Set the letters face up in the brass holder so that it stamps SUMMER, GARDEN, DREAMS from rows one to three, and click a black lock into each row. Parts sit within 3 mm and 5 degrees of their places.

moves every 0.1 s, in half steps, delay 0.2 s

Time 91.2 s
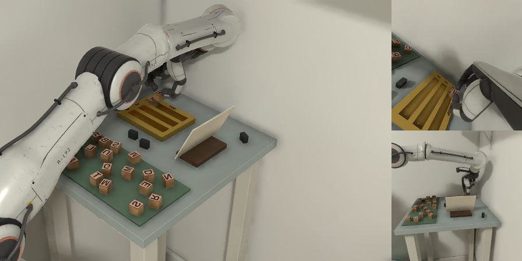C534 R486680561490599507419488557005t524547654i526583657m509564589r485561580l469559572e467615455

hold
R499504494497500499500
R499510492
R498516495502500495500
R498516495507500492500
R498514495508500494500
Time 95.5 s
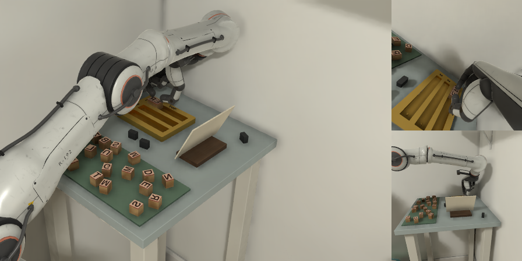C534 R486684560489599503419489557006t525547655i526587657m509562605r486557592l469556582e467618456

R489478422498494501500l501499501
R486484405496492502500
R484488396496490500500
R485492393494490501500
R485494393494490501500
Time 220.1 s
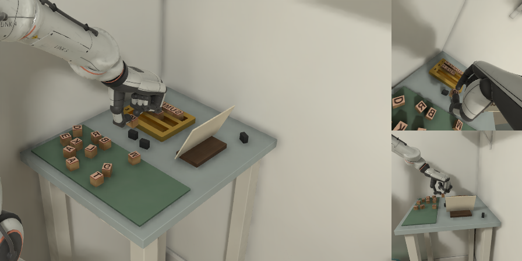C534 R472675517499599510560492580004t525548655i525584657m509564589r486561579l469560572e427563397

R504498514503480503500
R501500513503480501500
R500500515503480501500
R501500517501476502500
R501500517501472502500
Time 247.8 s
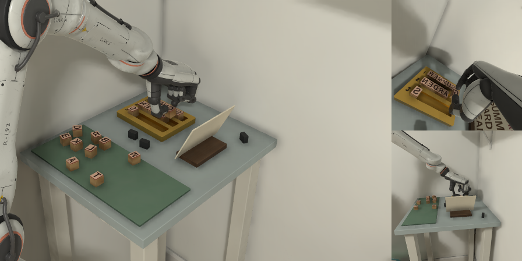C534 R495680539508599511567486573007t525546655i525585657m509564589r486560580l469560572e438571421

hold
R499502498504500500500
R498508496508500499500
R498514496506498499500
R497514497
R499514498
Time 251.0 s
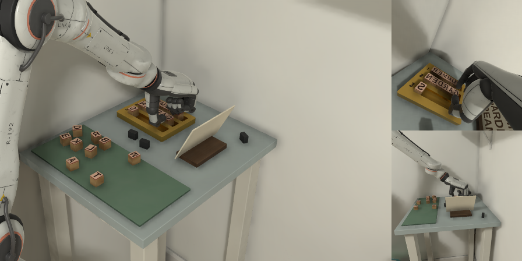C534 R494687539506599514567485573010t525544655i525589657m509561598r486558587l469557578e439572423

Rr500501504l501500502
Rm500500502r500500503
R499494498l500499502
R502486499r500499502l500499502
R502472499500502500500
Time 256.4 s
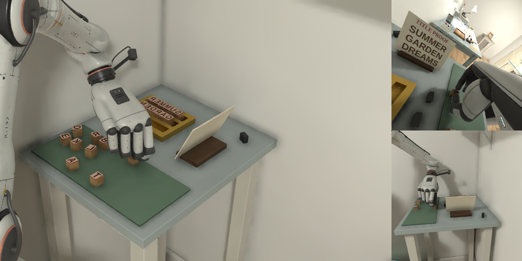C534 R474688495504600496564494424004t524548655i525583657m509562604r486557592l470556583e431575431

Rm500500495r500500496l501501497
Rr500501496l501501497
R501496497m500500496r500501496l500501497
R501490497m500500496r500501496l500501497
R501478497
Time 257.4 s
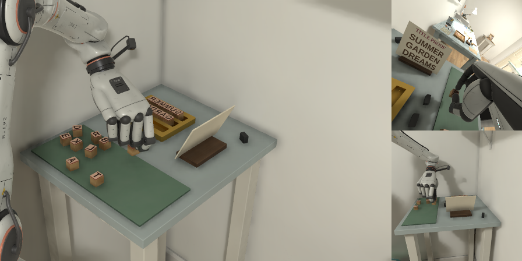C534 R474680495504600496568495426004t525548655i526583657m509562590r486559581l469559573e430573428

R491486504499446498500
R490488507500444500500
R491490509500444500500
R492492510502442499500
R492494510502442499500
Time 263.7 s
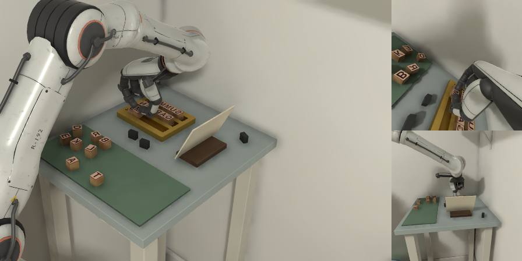C534 R473685545494599514426487566005t525548655i526583657m509564589r486560580l469560572e455586438

R501504502499500503500
R499504503504500498500
R496500500503500497500
R497500499503500497500
hold
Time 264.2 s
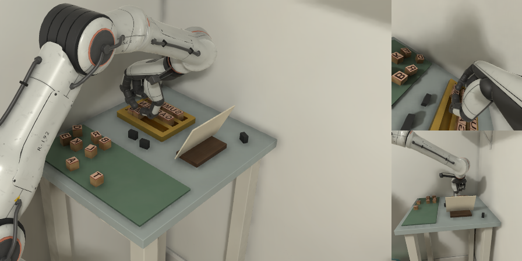C534 R474687546490599509427487567005t525548655i526583657m509564589r486560580l469560572e457590441

hold
Rt500504498i501497498
Rt500501499i500499499
Rt500499500i500501500
Rt500498500
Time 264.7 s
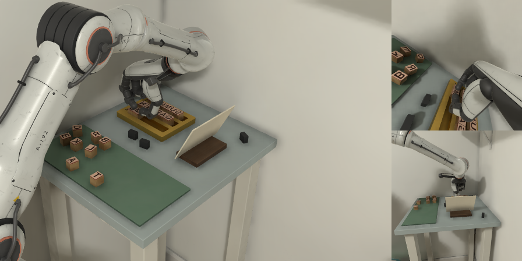C534 R473687546491599510427487567005t525548655i526583657m509564589r486560580l469560572e457589441

Rt500497500i500502500
Rt500499500i500502500
hold
Ri500502500m500498507r500500504l501497504
Rm500497510r500498505l500498504
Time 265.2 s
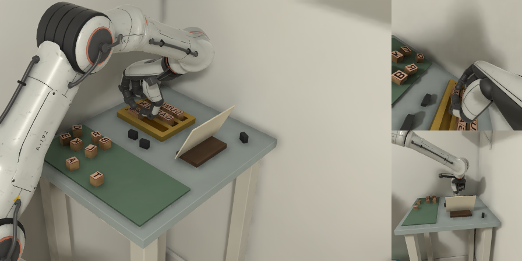C534 R473687546491599510427487567008t525546655i526585657m509564589r486560580l469560572e457589441

Rm500498512r500497510l501497508
Rm500500509r500499506l500499505
R499496498m500501506r500500505
R500490500r500500503l500500502
R498480501r500500503l501500502
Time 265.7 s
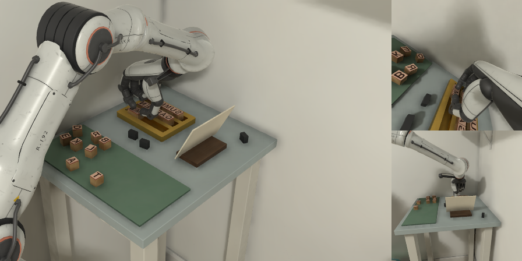C534 R473687546491599510427487567007t525546655i526587657m509561603r486558589l469556580e457589441

R496466500i499499500m499500501r500500503l501500502
R490458493i499500500r500499502l501500502
R480462470500502500500m500500501l500500502
R467470440499504498500
R458478420499504498500
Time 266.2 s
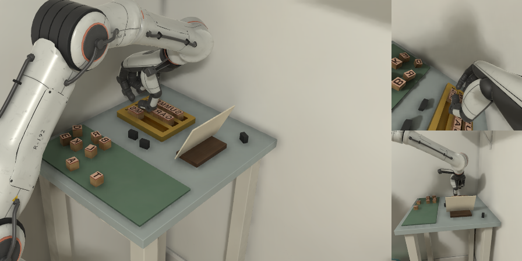C534 R472680545491599510427487567007t525546655i525587657m509562605r486557593l470556583e455587439

R452484412497504499500
R450492408497506497500
R449494407497506497500
R449498407496504500500
R449502407496504500500
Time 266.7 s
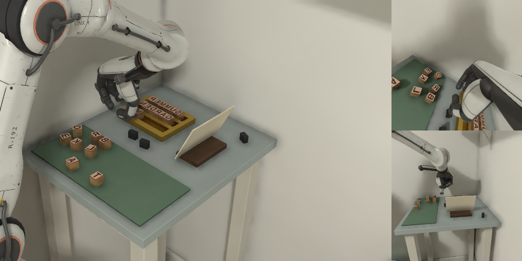C534 R459676523494599510430489571007t525546655i525587657m509562605r486557593l469556584e444572420

R449504407496504500500
R451506410495504498500
R455510419496504500500
R461514432496504500500
R473516451
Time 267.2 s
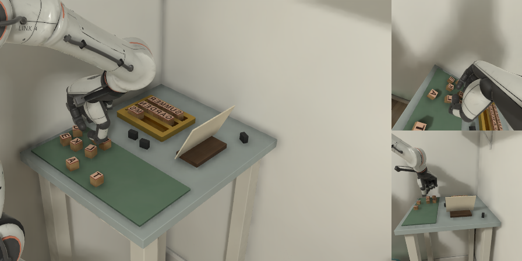C534 R446677499496600508434492574007t525546655i525587657m509562605r486557593l469556584e431564398

R481516467
R489514481498500501500
R496510491
hold
hold
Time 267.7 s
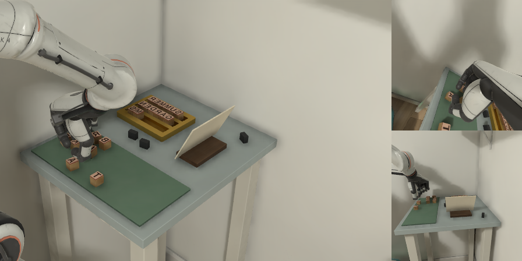C534 R440682488497600507435493576007t525546655i525587657m509562605r486557593l469556584e425563389

R500500500
hold
hold
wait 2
R502502499
R502508499
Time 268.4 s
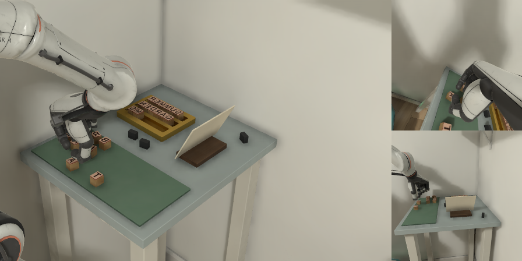C534 R440682488496600506435493576007t525546655i525587657m509562605r486557593l469556584e425563389

R501514497
R501516497498500501500
R502518499
R502516499
R501512497
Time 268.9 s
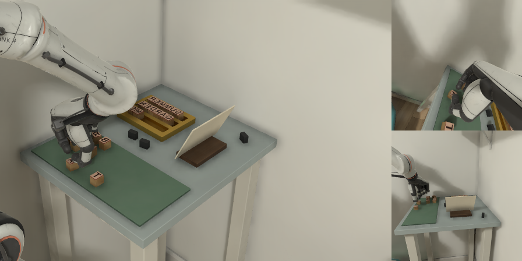C534 R440685488496600505435493576007t525546655i525587657m509562605r486557593l469556584e426563391

R499506498
R500502500
hold
hold
Rt499503500i500497500
R499500498t500505500i501494500
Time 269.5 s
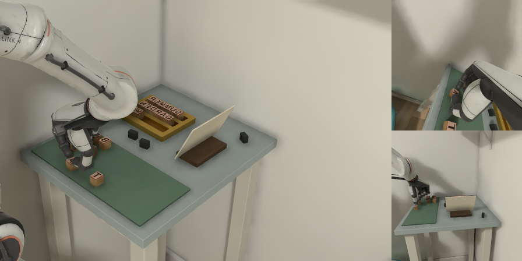C534 R440688488496600505435493576007t525546655i525587657m509562605r486557593l469556584e428563393

hold
Rt500503500i501494499
Rt500501499i500497498m500500499
Rt500503498i500496497m500500496r500501496l501500497
Rt501504497i501496497m500499495r500500496l501501496
Rt501506497i501495498m500500495r500500496
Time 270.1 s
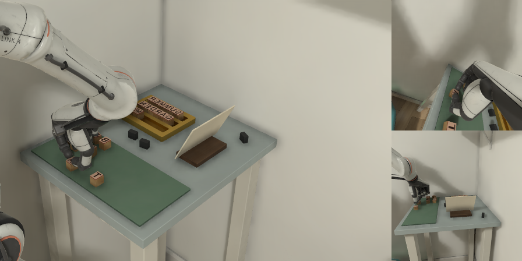C534 R440688488496600505435493576003t524549656i525584658m509562605r486557593l469556584e428563393

Rm500500495r500500496l501501496
Rm500500496r500500496
Rm500500496r500501496l500501497
R502498499m500500496r500501496l500501497
R502490499
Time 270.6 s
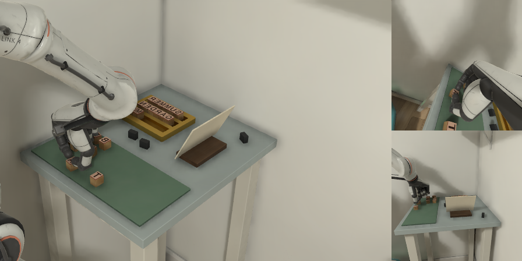C534 R440688488496600505435493576003t525548655i526583657m509562597r486557587l470557578e428563393

R499480498m500500496r499501496l500501497
R499464498
R504454505m500501497r499501497l500501497
R520456526502500499500
R536466550502498499500m500502498r500502499
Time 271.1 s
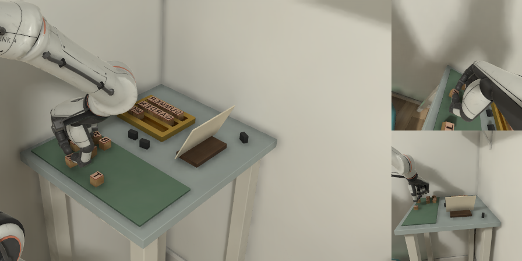C534 R440684488496600506435493576003t525548655i526583657m509562592r486558581l469559574e426563390

R549476570502496499500
R558484579504496498500
R561490582504496498500
R559492583504496498500
R560496585505496498500
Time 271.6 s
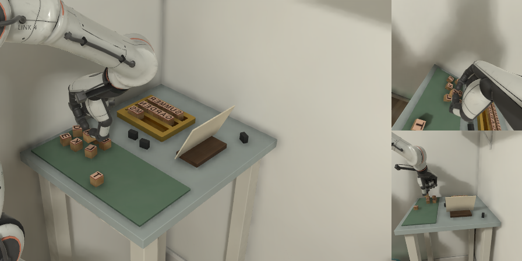C534 R450675503497600507433493574004t525548655i525583657m509564589r486560580l469559572e432564400

R558500581507496497500
R558504581507496497500
R558506581505496498500
R553508573505496498500
R544512559
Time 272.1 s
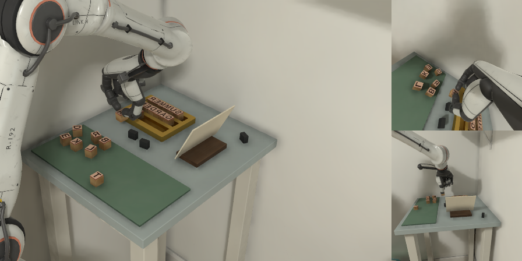C534 R467675526498599510430492570004t525548655i525583657m509564589r486560580l469559572e445572420

R530514543506500499500
R522514530
R511510515504500498500
R504508505
R500504500
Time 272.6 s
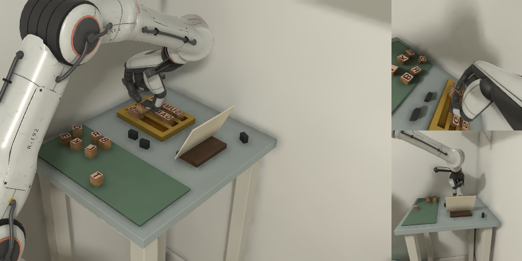C534 R477678541498599512428490569004t525548655i525583657m509564589r486560580l469559572e454582433

R501502497502500499500
hold
hold
R500496500
hold
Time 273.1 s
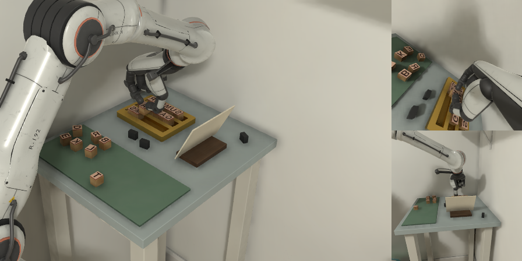C534 R478680542499599513428490568004t525548655i525583657m509564589r486560580l469559572e454583434

R499498498
hold
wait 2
R501504497503498503500
R500508496505496506500
R499516494507498501500
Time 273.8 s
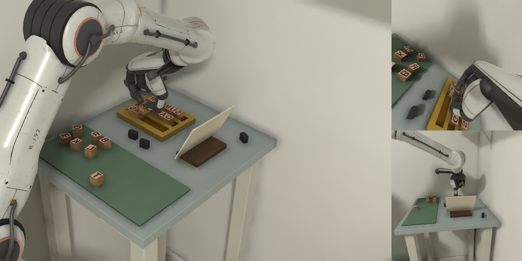C534 R478680542499599513428490568004t525548655i525583657m509564589r486560580l469559572e454583434

R496518495511500495500
R496516495
R499510498503500497500
R502504499
R498500496
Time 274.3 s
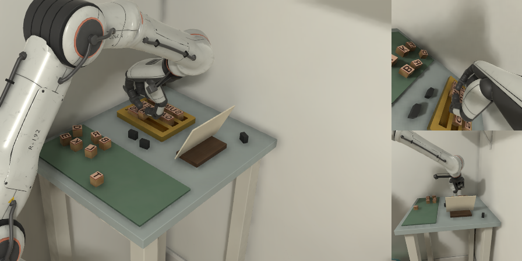C534 R478684542499598520427486566004t525548655i525583657m509564589r486560580l469559572e454582433

R498500495
R498498495
R498498496497500503500
R499498498494500505500
R503502501491500509500
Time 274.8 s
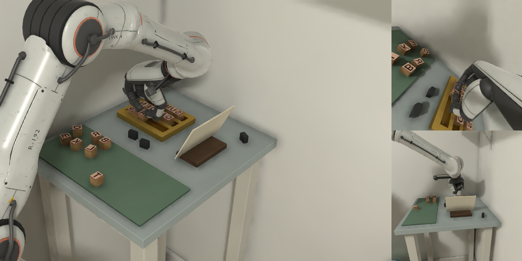C534 R477685542500598520426486566004t525548655i525583657m509564589r486560580l469559572e454582433

R503502503487500510500
R503504501489498509500
R501504502493498508500
R501502502
R499502503
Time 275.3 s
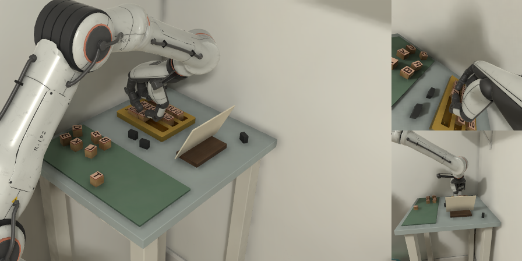C534 R477686542492599511427487567004t525548655i525583657m509564589r486560580l469559572e457587437

hold
R498500501
hold
R500500500502500499500
hold
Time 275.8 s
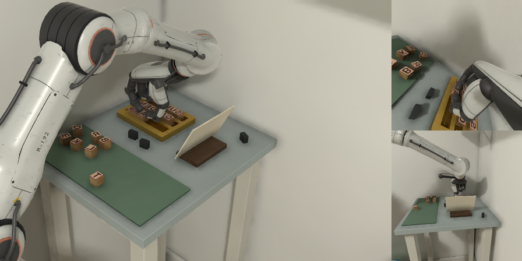C534 R477687542490599509427487567004t525548655i525583657m509564589r486560580l469559572e458588439

R499498498
hold
hold
Rt500503499i500497499
Rt501500500i500499500
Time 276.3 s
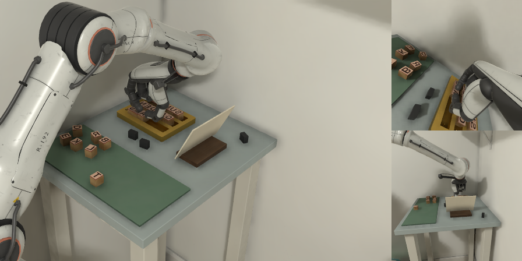C534 R477687543491599510427486567004t525548655i525583657m509564589r486560580l469559572e458588439

Rt500499500i500501500
Rt500498500i500502500
Rt500497500i500503500
Rt500499500i500503500m500499505r500499502l500499502
Rm500498506r500500504l500500503
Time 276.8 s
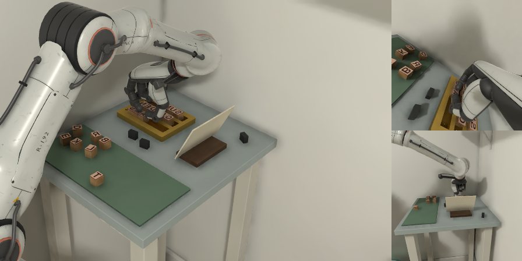C534 R477687543491599510427486567006t525547655i525585657m509564589r486560580l469559572e458588439

Rm500499508r500499505l500499505
Ri500500499m500500508l500499505
Rm499500508r500496506l501497507
Rm499499507r500497505l501498506
Rm500500503r500498505l501498504
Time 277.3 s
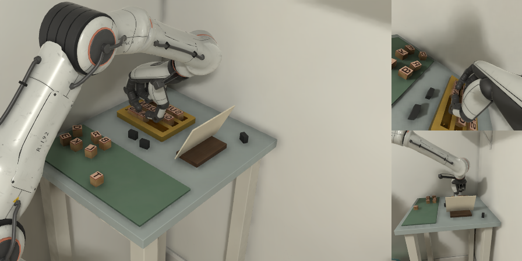C534 R477687543491599510427486567007t525546655i525587657m509562599r486559585l469558578e458588439

Rm500500502r500500503l501500502
R499494498r500500503l501500502
R498484501m500500502r500501502
R499470503m500500501r500501502
R497456503500502500500
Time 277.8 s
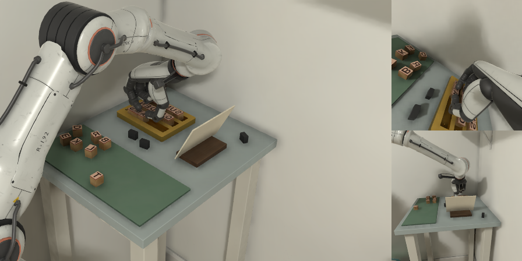C534 R477686543491599510427486567007t525546655i525587657m509562604r486556592l470556584e458588439

R493442499498510501500t499496500i499504500
R488430492495522502500
R483430486494534505500
R479436483493546508500
R476448480493552508500
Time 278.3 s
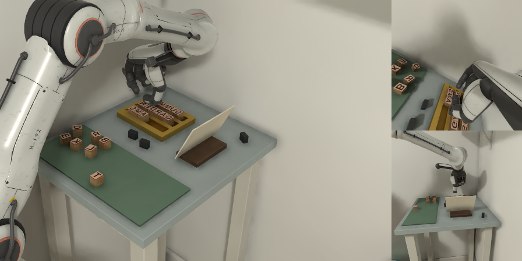C534 R475672543490599509436487576012t524543655i525591657m509562605r486557594l470556585e454583434

R472458477493554510500
R470466476494554511500
R471472476494554511500
R469476475496554511500
R468480473499554512500
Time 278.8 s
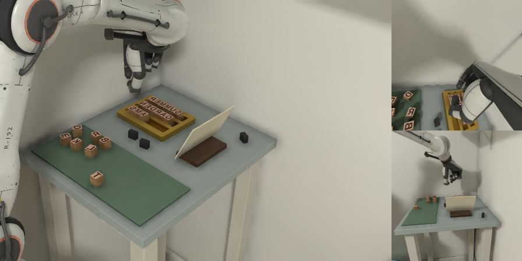C534 R468660537484598508481489598013t524542655i525591657m509562605r486557594l470556585e442570418

R468484473499552512500
R469488475500546509500
R470492476500540509500
R472494477501534508500
R475496478501532506500
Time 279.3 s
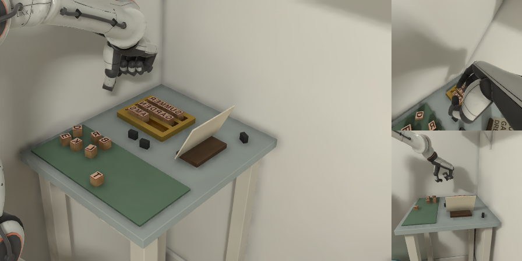C534 R459656531478596517530490595013t524542655i525591657m509562605r486557594l470556585e430564400

R475498478501530506500
R473500479501526506500
R473502479501524506500
R472504477500522504500
R469508475500522504500
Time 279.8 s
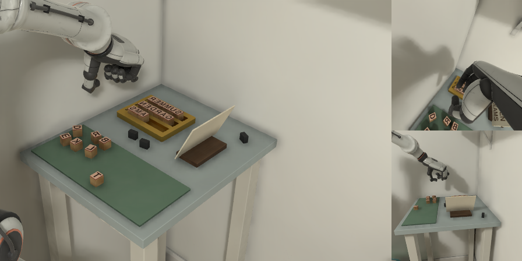C534 R451656526478594525556492582013t524542655i525591657m509562605r486557594l470556585e425563389

R463514471502520504500
R449530464502512504500
R436548456501506502500
R442564458
R457572469
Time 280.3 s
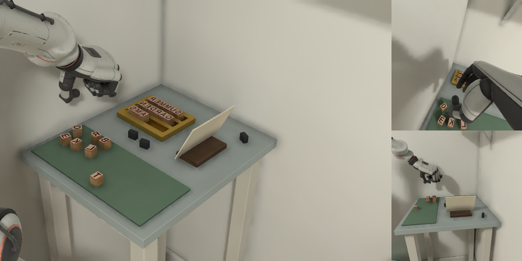C534 R440661518478593530569493572013t524542655i525591657m509562605r486557594l470556585e423563380

R473570479
R484558490
R493544494
R498530496
R501518497
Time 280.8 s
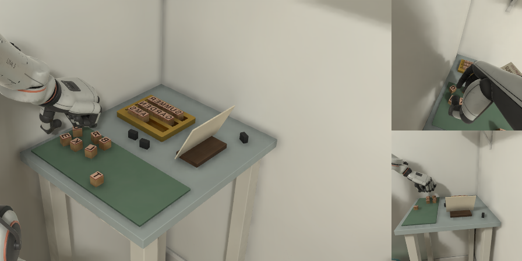C534 R431678512479593530569493572013t524542655i525591657m509562605r486557594l470556585e424563381

R501510497
hold
R500500500
hold
hold
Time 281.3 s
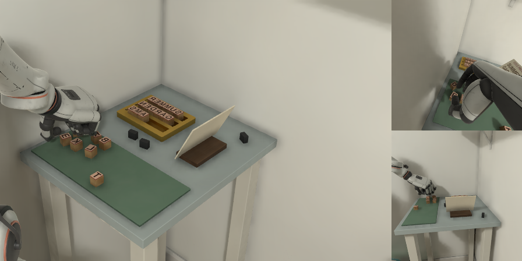C534 R430683511478593530569493572013t524542655i525591657m509562605r486557594l470556585e424563385

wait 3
R502502499
R504508498
R504514498
R501516497498498501500
R499516498
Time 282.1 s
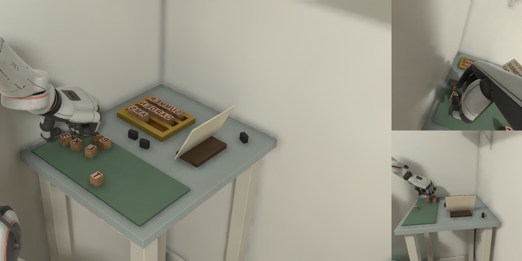C534 R431684512478593529569493572013t524542655i525591657m509562605r486557594l470556585e424563386

R500514500
R502512499
R501508497
hold
hold
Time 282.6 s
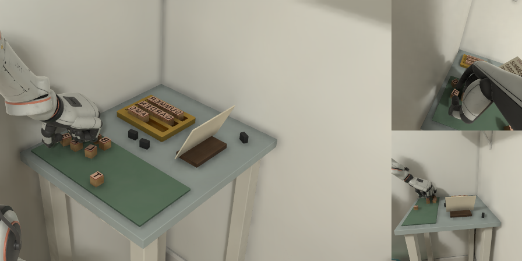C534 R431688512478593528569494572013t524542655i525591657m509562605r486557594l470556585e424563390

hold
Rt500508500i500495500
hold
Ri501495500
Rt500498499i500499499
Rt501500498i501497498m500500499r500500499l500500499
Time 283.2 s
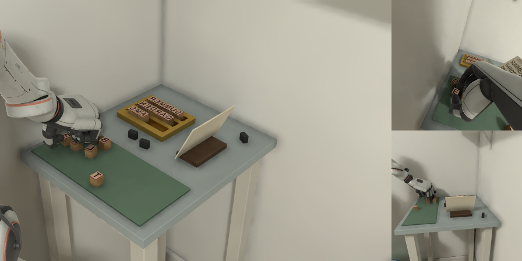C534 R431688511478593528569494572006t524548655i525588657m509561605r486557594l470556585e424563390

Rt501501498i501496498m500500496r500500496l500500496
Rt501503499i501496499m500500495l501500496
Rm500500495r500500496l501501496
Rt500502499i500498499m500500495r500500496l501501496
Rm500500496
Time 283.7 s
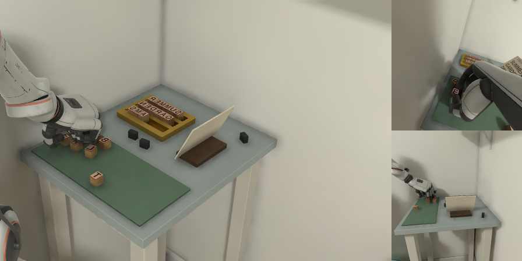C534 R431688511478593528569494572006t525547654i526586656m509562602r486557590l470556582e424563390

Rm500501497r499501497l500501498
Rm500501499r499502499l500500499
hold
R503500501
hold
hold
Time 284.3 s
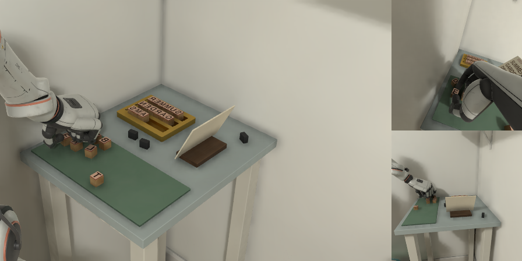C534 R431688511478593528569494572007t524547654i525586656m509562596r486558586l470557577e424563390

hold
R499494498
R499488498
R500478500
R502472499
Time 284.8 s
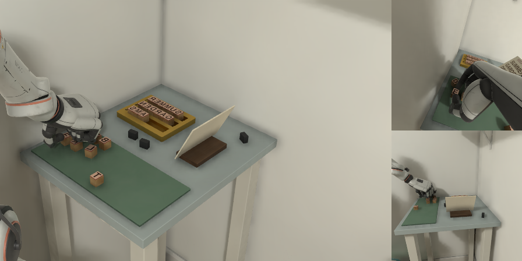C534 R431688511478593528569494572007t524547654i525586656m509562596r486558586l470557577e424563390

R508460499502504499500
R517450494502510499500
R541452484500526500500
R566460477498544501500
R576470474498552501500
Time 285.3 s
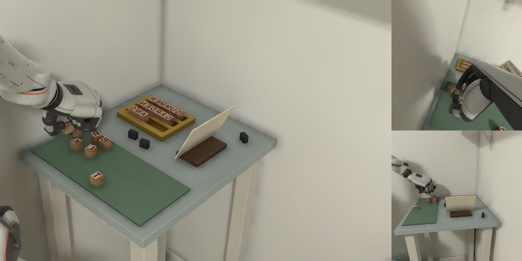C534 R434678511480593531573493568007t524547654i525586656m509562596r486558586l470557577e424563382

R576478474500554500500t500503499m500500499r500501499
R573484476499556498500i500497499m500500498r500501498l500501499
R571486477499558498500t500504499m500500497r500501497l500501498
R565490479499558498500i500496499m500501496r500501496l500501497
R560492482497558499500l500501497
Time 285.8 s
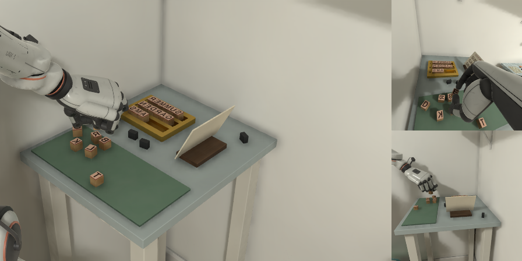C534 R454671504495593537597495525007t524547654i525586656m509563594r486559585l469558577e424563378

R556494483497560497500t501505498m500501497r500501497
R553496485498560496500r499502498l500501498
R547498488499560498500
R543498489499558498500
R539498489498558496500
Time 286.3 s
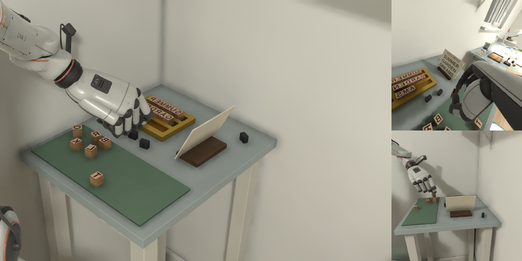C534 R470669499514593533596496471007t525547655i525586657m509564590r486561580l468559573e424563391

R535500491498560496500
R531502495499560498500
R527502497499558498500
R523502496499558498500
R518504496499558498500
